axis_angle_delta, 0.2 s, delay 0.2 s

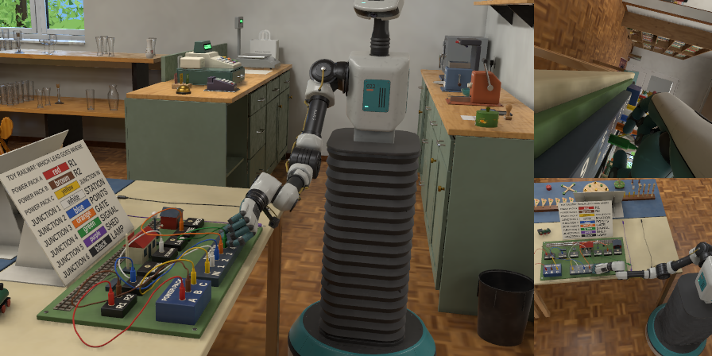R 720 -362 813, 51 -73 -46, 82 58 -1, 13, tips 16 27 107, 18 65 108, 6 44 67, -10 42 58, -22 39 52. Base. Camera 2232 41 1416, -95 -18 -26, -19 98 2

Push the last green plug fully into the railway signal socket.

position: -2.5 3.5 3.9; gripper: 1.2; thumb: 0.1 0.1 0.0; index: 0.0 0.1 0.0; middle: 0.0 -0.1 0.7; ring: 0.0 -0.1 0.6; little: 0.1 0.0 0.7
base: 0.0 0.0 0.0
